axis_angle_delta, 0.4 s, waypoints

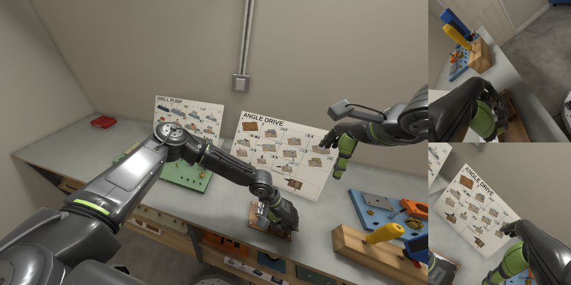R 457 -193 314, 0 0 -100, 100 0 0, 96, tips 15 -12 123, 21 106 124, 4 106 125, -13 107 122, -28 104 102. L 364 -136 30, -2 1 -100, 1 100 0, 8, tips 18 -30 107, 18 -62 108, 6 -45 64, -10 -41 57, -22 -41 52. Base. Head 18 40. Camera 105 24 594, 73 23 -64, 30 -95 0

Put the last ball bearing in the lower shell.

right position: 0.0 0.0 0.0; rotation: -0.86 0.00 -0.52 0.1
left position: 0.0 0.0 -0.3; gripper: 1.2; thumb: 0.0 0.4 0.1; index: 0.0 -0.3 0.0; middle: 0.0 0.0 0.0; ring: 0.0 0.0 0.0; little: 0.1 0.1 0.1
base: 0.0 0.0 0.0
